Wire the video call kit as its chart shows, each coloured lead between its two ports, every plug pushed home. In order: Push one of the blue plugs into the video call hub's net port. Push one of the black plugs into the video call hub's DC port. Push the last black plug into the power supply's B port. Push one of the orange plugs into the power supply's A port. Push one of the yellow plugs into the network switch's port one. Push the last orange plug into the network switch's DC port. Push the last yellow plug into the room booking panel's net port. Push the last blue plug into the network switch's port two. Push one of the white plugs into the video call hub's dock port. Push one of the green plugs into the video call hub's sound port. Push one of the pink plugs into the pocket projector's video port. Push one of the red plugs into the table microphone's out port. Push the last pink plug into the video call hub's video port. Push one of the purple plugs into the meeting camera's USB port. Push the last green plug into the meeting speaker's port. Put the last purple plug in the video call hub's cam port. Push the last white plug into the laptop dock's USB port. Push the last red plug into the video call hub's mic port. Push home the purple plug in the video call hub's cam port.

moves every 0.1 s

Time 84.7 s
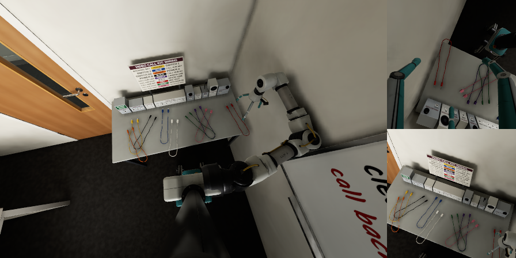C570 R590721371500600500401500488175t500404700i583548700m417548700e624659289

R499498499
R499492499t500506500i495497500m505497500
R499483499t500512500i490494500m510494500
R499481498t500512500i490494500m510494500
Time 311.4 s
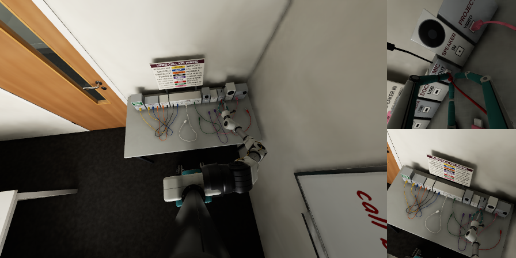C570 R563792427492528596502596472019t500486698i514508699m486508699e594721288

R498500493507495501500t500498501m499500500e503493508
R498498496t500497501i501501500m499500501e502495505
Rt500497501e501497504
hold
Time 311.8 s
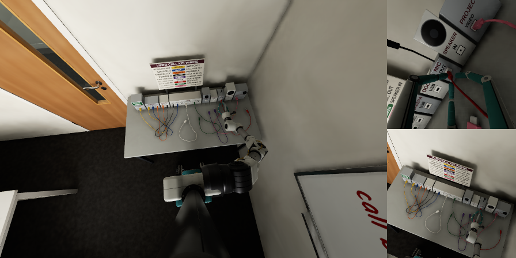C570 R563792426489524596503597476022t500483699i515509699m485509699e595720289

Rm499500500
hold
Ri501500500
R499498498
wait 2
Rt500503500i497498500m504498500
Rt500509500i492496500
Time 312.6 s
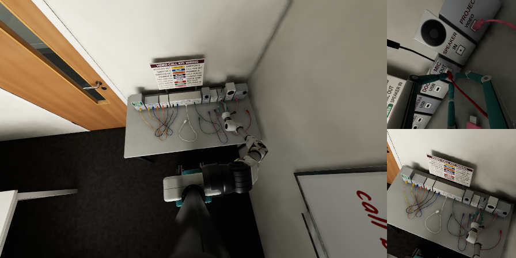C570 R563792426488524596503597476020t500484699i515508699m486508699e595720289

Rt500504500i492496500m504498500
Rt500504500i496498500m504498500
Rt500502500i498499500m504498500
Rt500501500i498499500m502499500
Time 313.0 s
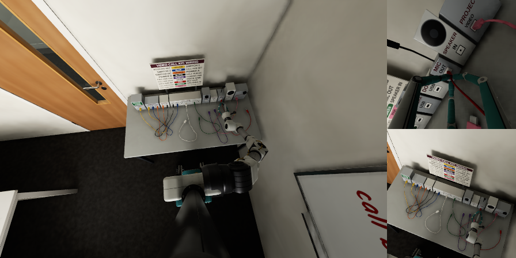C570 R563792426488524596503597476007t500490699i508505699m491505699e595720289

Rt500507497i489494496m510495496
Rt500499500i500499500m501500500
Rt500504499i495497498m506496498
Rt500508498i490494496m511494496
Rt500512496i486492494m515492494
Rt500510496i488493494m513492494
Rt500509497i489494495m512493495
Rt500507498i490494496m511494496
Ri491495496m510494496
hold
Rt500506498i492495497m509495496
Ri493496497m508495497
R498497499t500505498
R498496500i494496497m507496497
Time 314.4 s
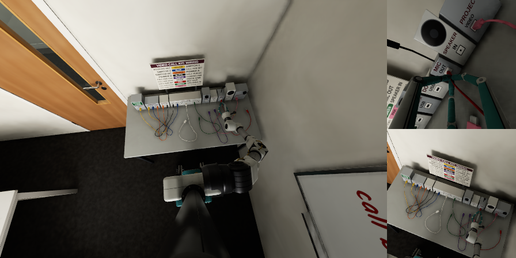C570 R563792426489524596503597476002t500492698i506503699m493504699e595720289

R498496502
R498496504t500505499
R498496506t500506498i492495496m509494496
R497496507t500508497i489493495m512492495
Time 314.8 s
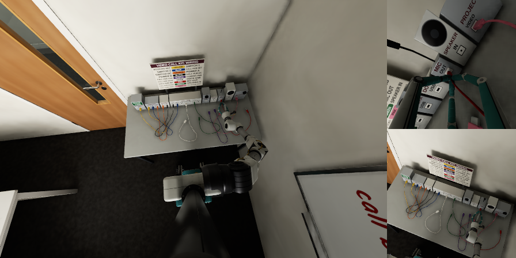C569 R563792427488525596503597476002t500493698i506504698m493505699e595720290

R497496509
R497496510t500509497i487491495m514491494
R497496512t500511497i485490494m516489493
R497496513t500511496i484489493m517488492
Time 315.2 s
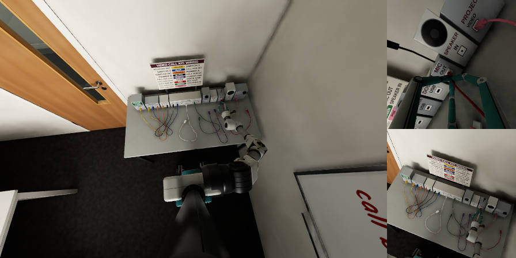C569 R563792429488525596503597476002t500494697i505505698m493505699e594719292

R497496511
Rt500510497i485490494m516489493
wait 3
Rt500509497i486490494m515489493
Rm514490494
Rt500508498i487491495
hold
hold
R498496502t500506498i490492495m511491495
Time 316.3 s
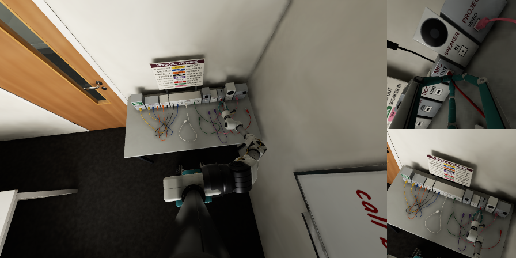C569 R563792431488525596503597475002t500494697i505505698m493506699e593719294

R498496499t500496500i500498498m501497498
R498496498t500486502i510504501m491503500
R499495496t500483502i514506501m487506501
R499494493i515507502m486506502
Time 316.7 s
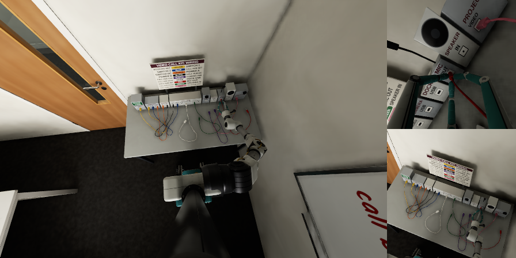C570 R562791429489524596503597476020t500482699i513508699m486508699e594719292

R500493490i507504501m493504501
R500488487t500499500m498501500
R499483483501501500500i499500500
R492484473500503500500
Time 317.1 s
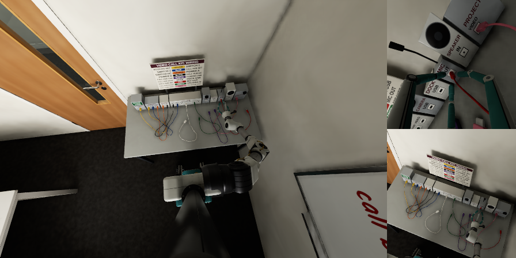C570 R563788426489525596503597476034t500477699i520512700m480512700e597719287

R484487465499506501500
R480491464497511501500e492527458
R481493469495517502500
R484495475494520502500
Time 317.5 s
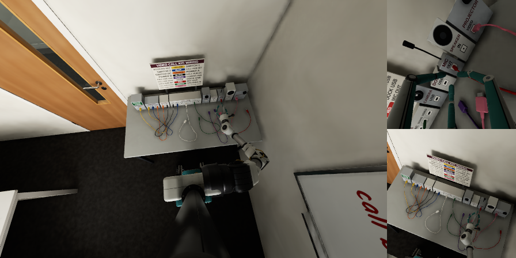C570 R558785416498527596498596473034t500477699i520512700m480512700e596726274

R487498479493522502500
R488499481492522502500
R488499483492523502500
R488498484492523502500
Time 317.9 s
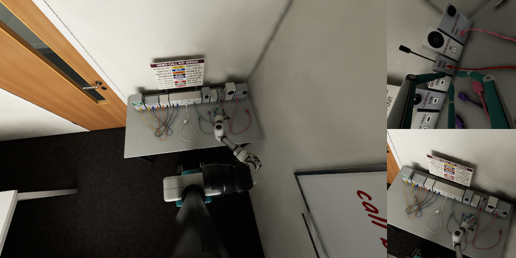C570 R556785410517535592489594467034t500477699i520512700m480512700e587734270

R487498485492523502500
R487498485492522502500
R487499484492522502500
R487499482492522502500
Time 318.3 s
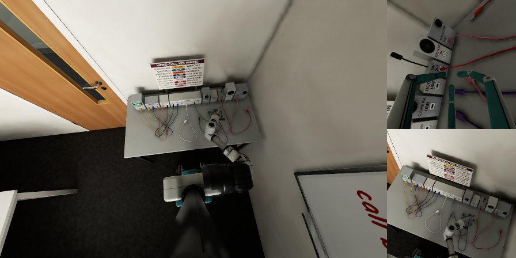C570 R553786403541545579476589462034t500477699i520512700m480512700e573741272

R486500481492522502500
R485503477493519501500
R484506474495515501500
R486508476497509500500
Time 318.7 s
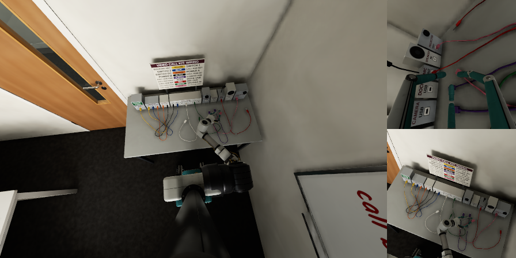C570 R550787395556552565466586461034t500477699i520512700m480512700e559745274

R489508481
R494506488
hold
hold
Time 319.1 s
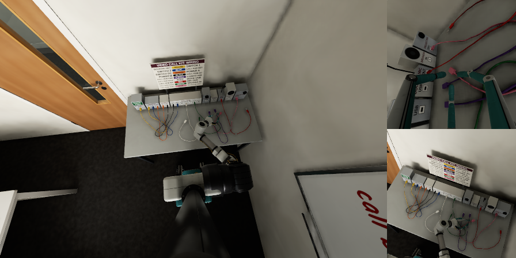C570 R548790391558553562464585462034t500477699i520512700m480512700e557746272

hold
hold
hold
hold
R500499500
hold
hold
R499499499
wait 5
R507501506500498501500
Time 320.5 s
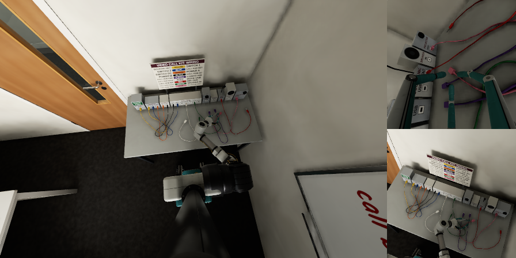C570 R548790391558553562464585461034t500477699i520512700m480512700e557746272

R515503514500496501500
R523506521500494501500
R524508523500494500500
R521511520500495500500
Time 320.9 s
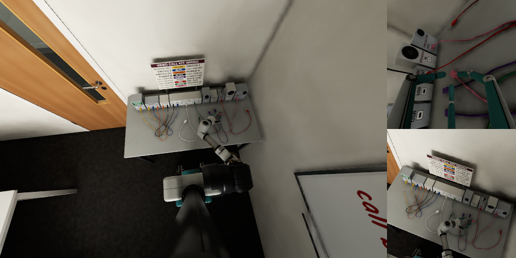C570 R554792397555553565466585459034t500477699i520512700m480512700e562744274

R515512516
R509513510
R504511505
R501507502
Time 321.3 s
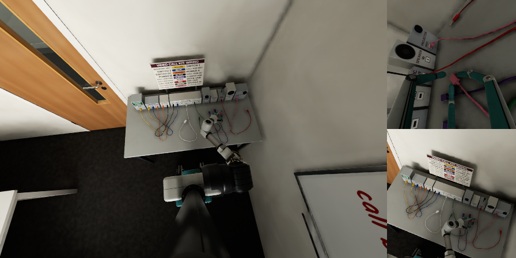C570 R558797401553553566467585459034t500477699i520512700m480512699e563743276

R500503500
hold
hold
R499501499t500503500i497500500m502500500
R499502499t500508500i493497500m507497500
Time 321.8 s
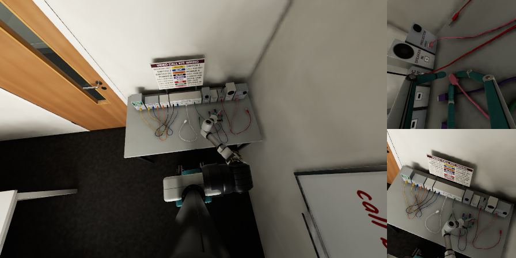C570 R558798402553553566467585459032t500477699i520510699m480510699e563743277

Rt500502500i498500500m502500500
Rt500507498i490496497m510496497
R500500499t500514495i481491493m519491493
Rt500520493i475487490m525487490
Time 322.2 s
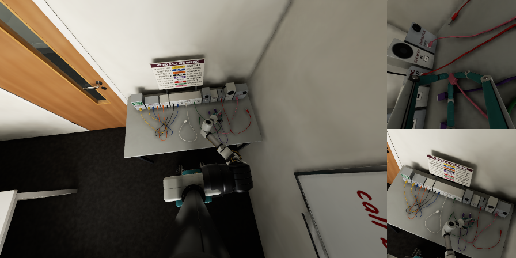C570 R558798402553553566466585459016t500488697i514506698m485505698e563743277

hold
Rt500509497i476491491m525491491
hold
hold
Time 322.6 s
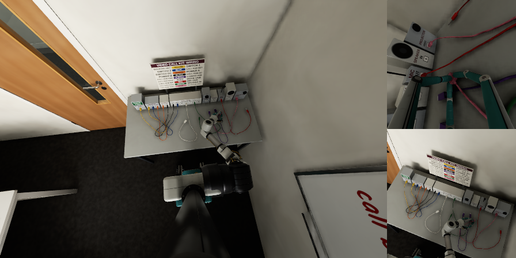C570 R558799401553553566466585459010t500494695i514503698m486502698e563743276

R499493499t500514494i468487486m532488486
R499487499
R499481499
R498477499t500513495i469487486
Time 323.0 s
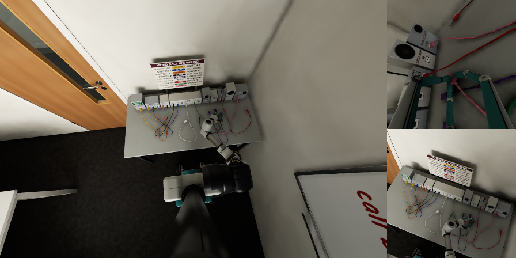C570 R558796401553553566466585459009t500496695i513503698m486502698e564743276

R492471500500499500500
R484467502500497500500
R471469504500492500500
R460475505500485500500
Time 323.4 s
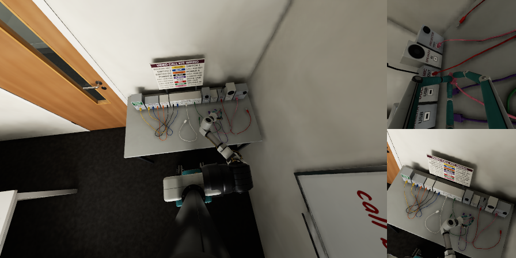C570 R554786402550554568468584457009t500496695i514503698m486502698e564743277

R457484505500480499500
R460491504500478500500i470488487m531488487
R464497504500477500500
R466499504500476500500
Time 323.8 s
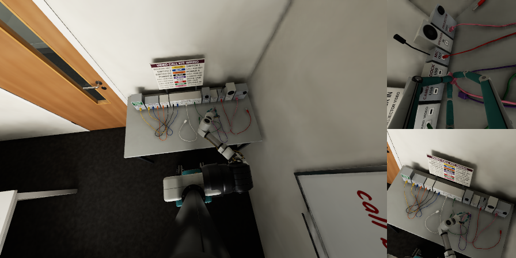C570 R539783405533554578479584451009t500496695i514503698m486502698e568742276

R467499504501476500500
R467499504501476500500t500512496m530488487
R465500505500476501500
R463501507500476500500
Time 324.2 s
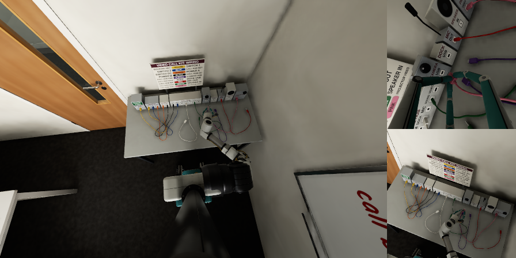C570 R526783407511553584493585447009t500496695i514503698m486502698e575739277

R457504513500478500500t500511496i471488488m529489488
R454507519500481500500t500510496i472489489
R458511524500487501500i473489489m528490489
R468514527t500509496m527491489
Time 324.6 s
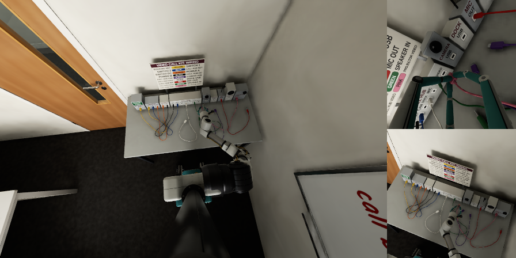C570 R511785413492553584505585447009t500496695i514503699m486502698e574737283

R481514524i474490490m526491490
R490511519500499500500t500508497i475490490
R496506511m525491490
hold
